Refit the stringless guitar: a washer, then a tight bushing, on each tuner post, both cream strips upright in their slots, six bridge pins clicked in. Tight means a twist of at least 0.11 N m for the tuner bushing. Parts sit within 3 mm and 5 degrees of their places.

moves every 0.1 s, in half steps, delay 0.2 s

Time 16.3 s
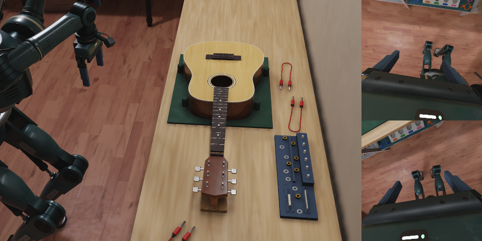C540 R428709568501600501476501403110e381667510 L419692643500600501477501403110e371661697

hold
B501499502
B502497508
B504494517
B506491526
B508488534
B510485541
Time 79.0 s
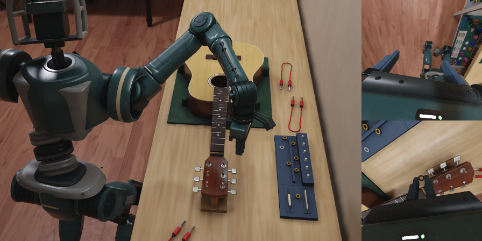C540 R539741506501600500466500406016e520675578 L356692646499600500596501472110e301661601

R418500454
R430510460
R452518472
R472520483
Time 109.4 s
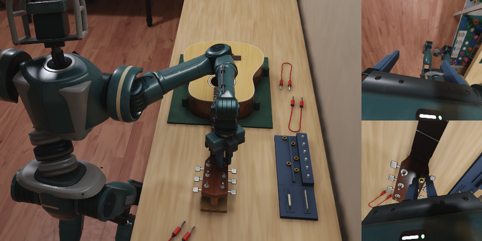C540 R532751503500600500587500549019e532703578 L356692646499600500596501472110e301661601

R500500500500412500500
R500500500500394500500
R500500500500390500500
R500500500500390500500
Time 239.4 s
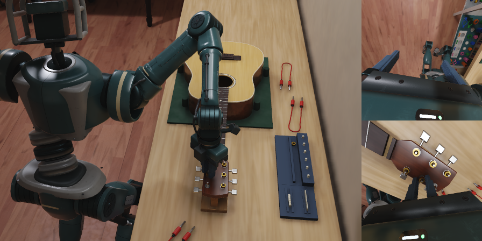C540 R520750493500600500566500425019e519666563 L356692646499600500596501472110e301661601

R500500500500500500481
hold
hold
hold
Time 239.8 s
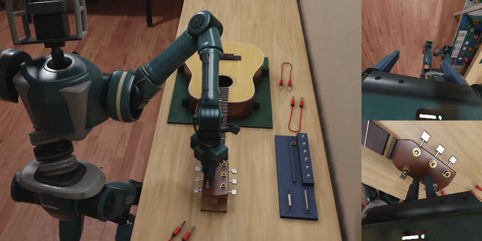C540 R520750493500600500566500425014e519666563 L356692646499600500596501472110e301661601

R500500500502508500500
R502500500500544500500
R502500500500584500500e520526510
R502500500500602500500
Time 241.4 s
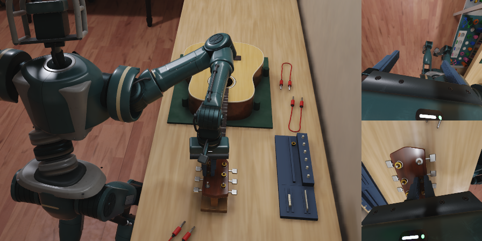C540 R520751493500600500402500521013e532689567 L356692646499600500596501472110e301661601

R502500500500604500500
R502500500500604500500
R502500500500604498500
R502500500500604498500
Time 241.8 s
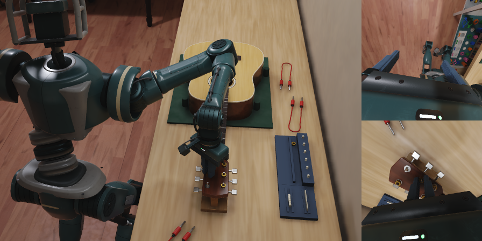C540 R520751493500600500446499584013e533694567 L356692646499600500596501472110e301661601

R502500500500604500500
R502500500500604500500
R502500500500604500500
R502500500498606500500
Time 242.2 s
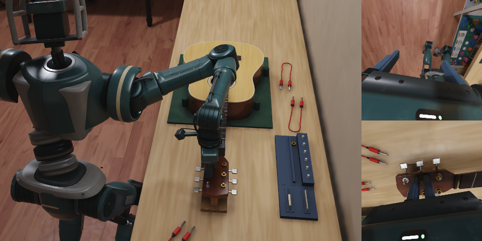C540 R520751493500600500521500598013e535698567 L356692646499600500596501472110e301661601

R502500500498604498500
R502500500500604498500
R502500500500598498500
R502500500500560500500
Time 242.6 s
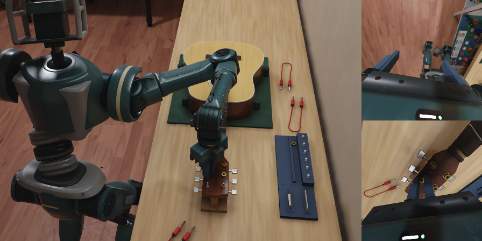C540 R520751493500600500585500553013e536702567 L356692646499600500596501472110e301661601

R502500502500520500500
hold
hold
R502500500500500500510
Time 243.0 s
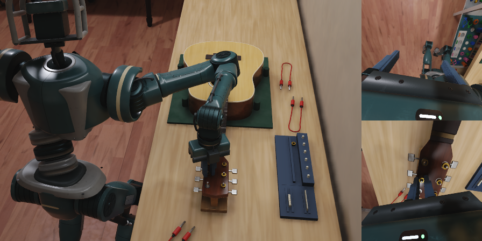C540 R520751493500600500596501528013e536703567 L356692646499600500596501472110e301661601

R502500500500500500506
hold
hold
R498500502500474500500
R498500502500430500500
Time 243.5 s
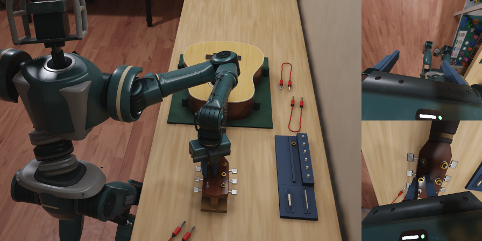C540 R520751493500600500596501528019e536703567 L356692646499600500596501472110e301661601

R500500500500400500500
R500500498500392500500
R500500500500390500500
R500500500500390500500
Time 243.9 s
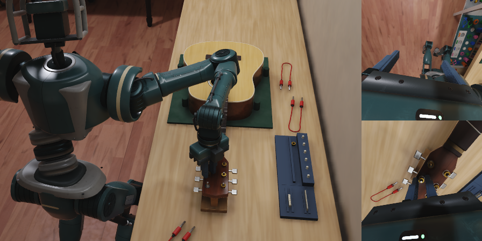C540 R520751493500600500567500574019e535700567 L356692646499600500596501472110e301661601

R500500500500390502500e492472503
R500500500500390502500
R500500500500390500500
R500500500500390500500
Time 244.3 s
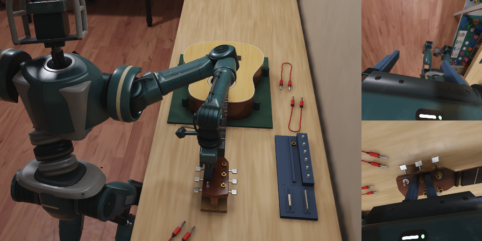C540 R520751493500600500490500600019e534695567 L356692646499600500596501472110e301661601

R500500500500390500500
R500500500500390500500
R500500500500390500500
R500500500498390500500
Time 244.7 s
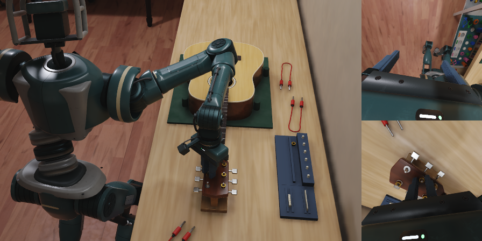C540 R520751493500600500420500559019e532690567 L356692646499600500596501472110e301661601

R500500500498390500500
R500500500500390502500
R500500500500390502500
R500500500500390500500
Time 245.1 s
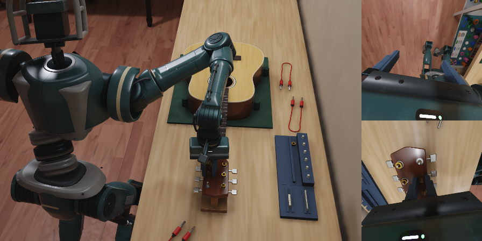C540 R520751493500600500402500480019e530685567 L356692646499600500596501472110e301661601

R498500500500390500500
R500500500500390500500
R500500500500390500500
R500500500498390500500
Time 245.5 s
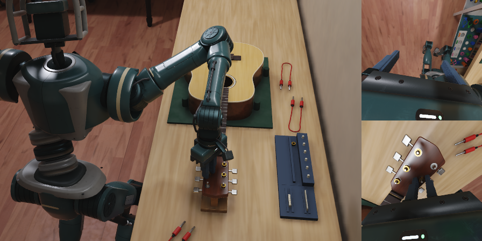C540 R520751493500600500449501414019e527678566 L356692646499600500596501472110e301661601

R500500500498390500500e474458493
R500500500498390502500
R500498500500390502500
R500500500500390500500
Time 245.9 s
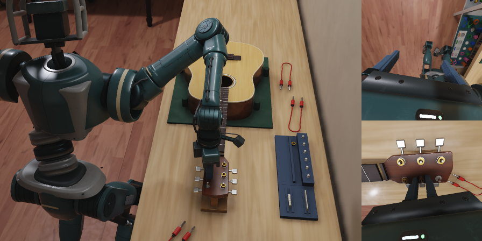C540 R520751493500600500529500404019e522670564 L356692646499600500596501472110e301661601

R500500500500414500500
R498500500500460500500
R500500500
R500500500500500500500
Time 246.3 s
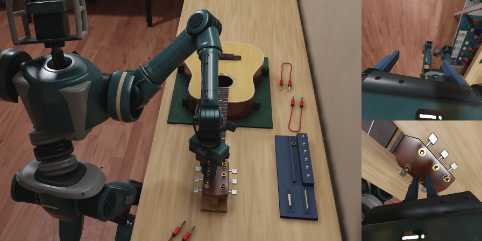C540 R520751493500600500584500445019e517663561 L356692646499600500596501472110e301661601

hold
R500500500500500500481
hold
hold
hold
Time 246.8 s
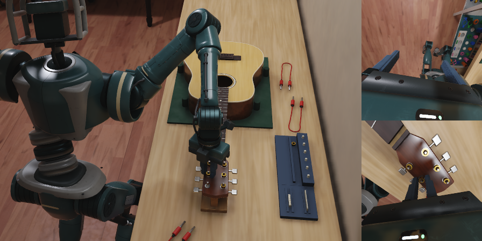C540 R520751493500600500584500446014e517663561 L356692646499600500596501472110e301661601

R500500500500526500500
R500500500500570500500
R500500500500598500500
R500500500500608500500
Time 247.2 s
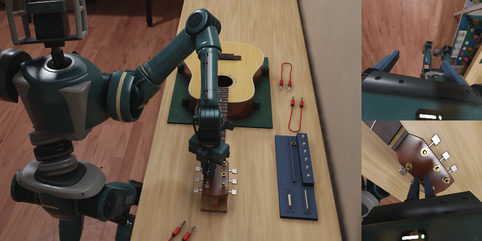C540 R520751493500600500575500434013e519666563 L356692646499600500596501472110e301661601

R500500500500610500500
R502500500500610500500
R502500500500608500500e518532509
R502500500500608500500
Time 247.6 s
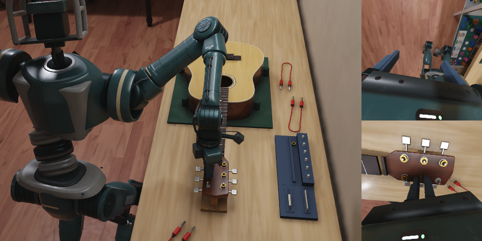C540 R520751493500600500503500400013e525676566 L356692646499600500596501472110e301661601

R502500500500610500500
R502500500500610500500
R502500500500608498500
R502500500500608498500
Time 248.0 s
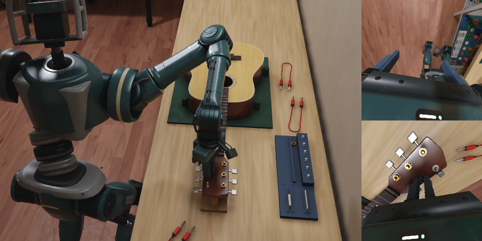C540 R520751493500600500428500430013e529683567 L356692646499600500596501472110e301661601

R502500500500610498500
R502500500500610498500
R502500500500610498500
R502500500500610498500
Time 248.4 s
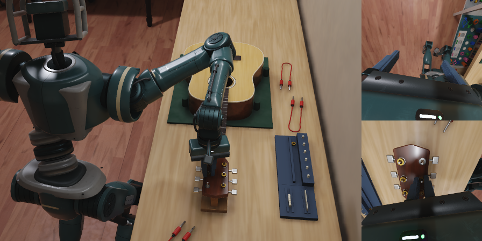C540 R520751493500600500400500505013e532689567 L356692646499600500596501472110e301661601

R502500500500608498500
R502500500500608498500
R502500500500610498500
R502500500500610500500
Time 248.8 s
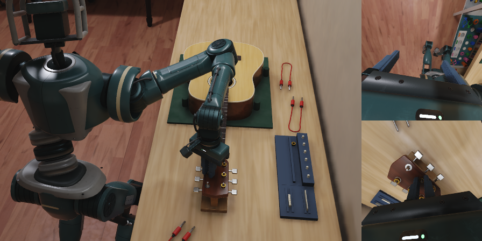C540 R520751493500600500436500577013e534694567 L356692646499600500596501472110e301661601

R502500500500610500500
R502500500500610498500
R502500500500610498500
R502500500500608498500
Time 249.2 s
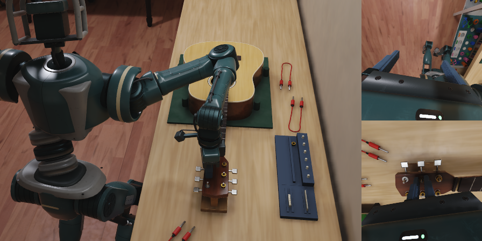C540 R520751493500600500514500599013e535699567 L356692646499600500596501472110e301661601

R502500500500608500500
R502500500500610500500
R502500500500586498500
R502500500500540498500
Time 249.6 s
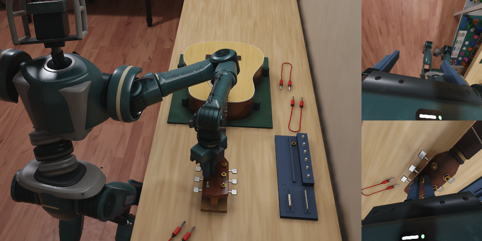C540 R520751493500600500582500557013e536702567 L356692646499600500596501472110e301661601

R502500500500510500500
hold
hold
R502500500500498500510
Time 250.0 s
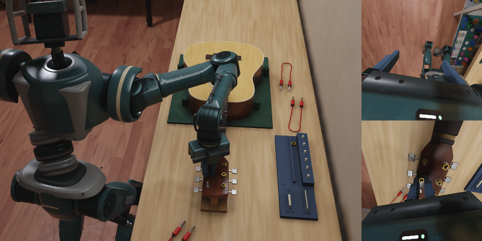C540 R520751493500600500595500530013e536703567 L356692646499600500596501472110e301661601

R502500500500498500506
hold
hold
R498500500500476500500
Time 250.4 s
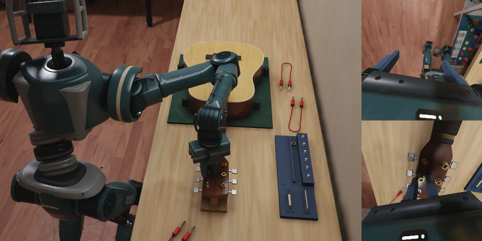C540 R520751493500600500595500531019e536703567 L356692646499600500596501472110e301661601

R500500500500436500500
R500500500500408500500
R500500500500400500500
R500500500500398500500
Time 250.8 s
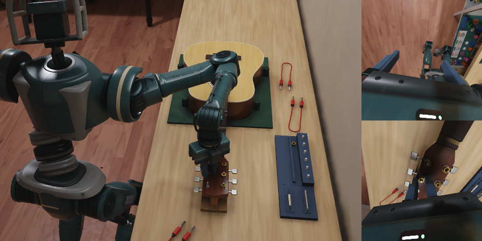C540 R520751493500600500581500559019e535701567 L356692646499600500596501472110e301661601

R500500500498398500500
R500500500498398500500e493476505
R500500502500398500500
R498500500500398500500
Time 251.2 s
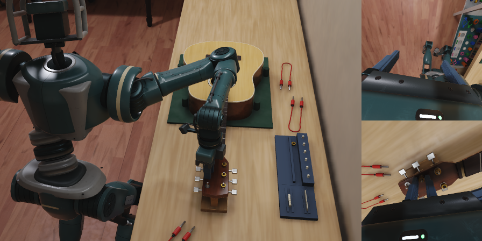C540 R520751493500600500517500599019e534697568 L356692646499600500596501472110e301661601

R500500500500398502500
R500500500500398502500
R500500500500398500500
R500500500500398500500
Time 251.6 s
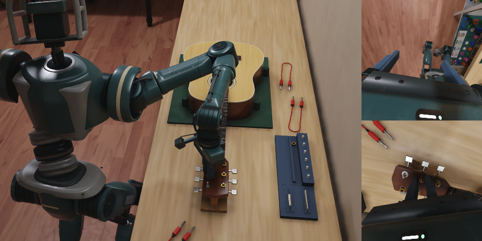C540 R520751494500600500443500582019e533693568 L356692646499600500596501472110e301661601

R500500500500398500500
R500500500500398500500
R500500500500398500500
R500500500498398500500
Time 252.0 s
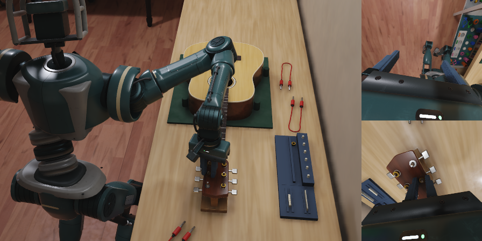C540 R520751493500600500402500519019e532688567 L356692646499600500596501472110e301661601

R500500500498398500500
R500500500500398502500
R500500500500398502500
R500500500500398500500e483466495
